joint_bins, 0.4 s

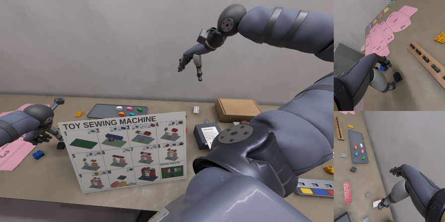R joints 39 121 -25 119 110 -57 15, 393 -447 305, 0 0 -100, 100 0 0, 96, tips 15 -12 123, 21 106 124, 4 106 125, -13 107 122, -28 104 102. L joints 95 18 -112 70 64 -79 105, 683 165 69, 0 0 -100, -69 -72 0, 47, tips 15 -16 124, 23 -78 125, 6 -78 125, -10 -40 66, -21 -39 60. Torso joints 576. Base. Head -42 46. Camera 110 -54 549, 52 -47 -72, -67 -74 0

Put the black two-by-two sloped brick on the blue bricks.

127 128 129 128 128 128 128 255 128 128 128 128 128 128 128 128 128 128 128 128 128 128 128 122 127 127 125 124 132 130 124 128 128 128 128 128 128 128 128 128 128 128 128 128 128 128 128 128 128 128 128 128
